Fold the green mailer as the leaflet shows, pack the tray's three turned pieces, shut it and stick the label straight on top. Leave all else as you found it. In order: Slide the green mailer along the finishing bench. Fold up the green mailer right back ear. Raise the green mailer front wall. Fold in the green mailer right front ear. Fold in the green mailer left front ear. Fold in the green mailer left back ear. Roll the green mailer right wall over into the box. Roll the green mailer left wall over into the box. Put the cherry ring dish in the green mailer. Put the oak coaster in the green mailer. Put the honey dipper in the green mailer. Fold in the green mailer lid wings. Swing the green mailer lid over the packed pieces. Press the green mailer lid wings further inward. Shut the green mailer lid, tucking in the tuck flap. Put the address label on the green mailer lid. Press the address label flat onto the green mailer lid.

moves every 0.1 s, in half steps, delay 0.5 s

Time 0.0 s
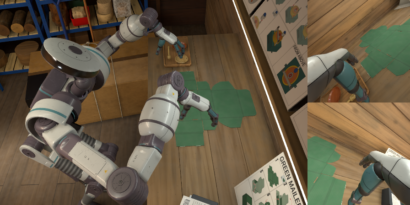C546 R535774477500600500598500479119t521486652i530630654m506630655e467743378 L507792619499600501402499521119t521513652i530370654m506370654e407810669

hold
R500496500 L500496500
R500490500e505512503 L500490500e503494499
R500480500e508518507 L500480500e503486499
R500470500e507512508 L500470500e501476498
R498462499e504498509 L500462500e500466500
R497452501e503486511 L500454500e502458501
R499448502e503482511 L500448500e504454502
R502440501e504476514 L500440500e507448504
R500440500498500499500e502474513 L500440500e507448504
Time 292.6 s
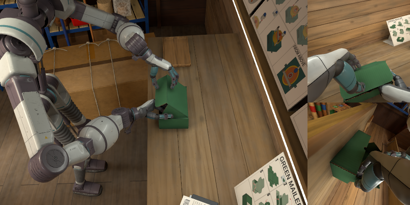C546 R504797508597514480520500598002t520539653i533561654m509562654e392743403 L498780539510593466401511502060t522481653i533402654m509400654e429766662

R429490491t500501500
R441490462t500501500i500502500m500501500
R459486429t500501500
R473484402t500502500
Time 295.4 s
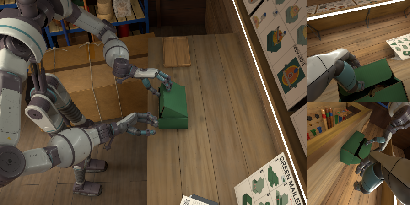C546 R484788479597514480521500598028t521533653i533581655m509582654e365720386 L496789538563570466426567500048t522475653i533407654m509406654e404781666

Lt500495500i500504500m500504500
Lt500495499i500504499m500505499
Lt500494499i500505499m500506499
Lt500494499
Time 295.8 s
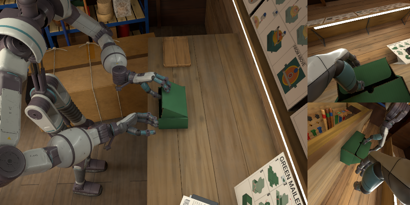C546 R484788479597514480521500598028t521533653i533581655m509582654e365720386 L496792538571562466434575499044t522472653i534408655m509407654e400784666

hold
Lt500495499i499504499m500505499
hold
R499498492508504501500 L498502500500500504500
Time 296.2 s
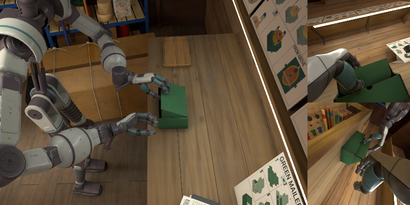C546 R484788479597514480521500598028t521533653i533581655m509582654e365720386 L495794538569564466432574500038t522468652i534411654m509409654e400784666

R498494478520510505500 L496504500501500508500i500503500m500505500
R497490462535516508500 L494504498501500512500
R499486452545520511500 L494506498499500514500t500496499i500503500
R498484444551524510500 L494504498499500518500t500498500i500501500m500502499
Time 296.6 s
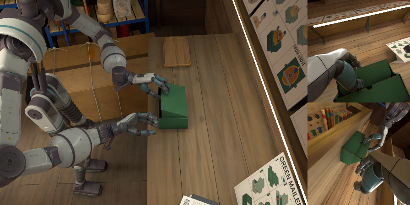C546 R484788479597514480521500598028t521533653i533581655m509582654e365720386 L495794538569564466432574500035t522467652i533413654m509410653e400784666

R496484442551524510500 L494504500500500522500t500501500i500499500m500500499
R498486442551524510500 L494500500500500526500i500498500m500499499e526484504
R498486442551524512500 L492500501500500526500t500502500i500498500
R500488442551526512500 L494498500502500530500i500498500m500501500
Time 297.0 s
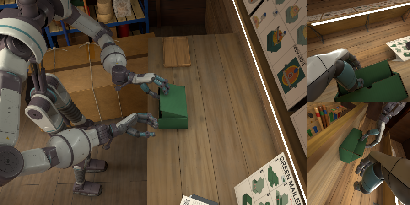C546 R484787472594524474530481593028t521533653i533582655m509582654e362717385 L494795538565568466427569500031t522465652i533415654m509412654e401783666

R502488440551526512500 L496500500501500536500i500499500
R505492437551524510500 L500496500501500540500i500501500m500503500e544474495
R509494431553524510500 L498500498501500540500i500501500
R513502427547524507500 L500500498501502540500m499504499
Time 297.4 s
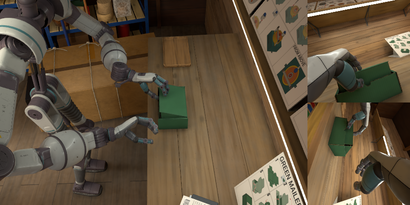C546 R483785460586542471548453575028t521533653i533582655m509582654e357712383 L492795538553578466417556499036t522467652i533413654m510407654e405781666

R517512425534524500500 L500506500501502542500m499504499
R523516428522524494500 L502506500501500540500e541478491
R527520430518522493500 L502506500501500536500m499504499
R529524430516520493500 L502508500500500530500
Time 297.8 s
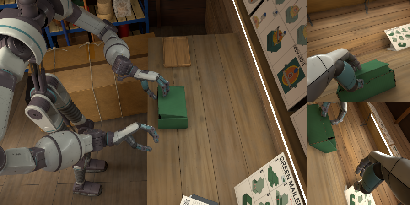C546 R483784448577559476563436545028t521533653i533582655m509582654e353706382 L491796538532588466406534499036t522467652i533413654m510407655e412777665

R529526430515520491500e520520505 L502510500500500526500
R529526432516520493500 L502508500499500518500
R531524434514518493500 Lm500501500
R529528434514518493500 Lm501500500
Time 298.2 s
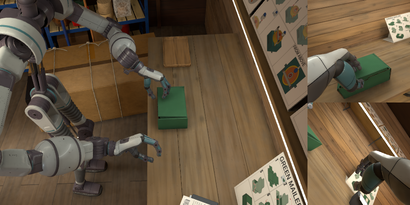C546 R488787433574563477567429520028t521533653i533582655m509582654e353707382 L490797538507594466400508500035t522467652i533413654m509409654e420773663

R529526434516518493500
R531526432516520493500 Lm500499501
R531524430516520493500
R529526436514518493500 Lm500498501
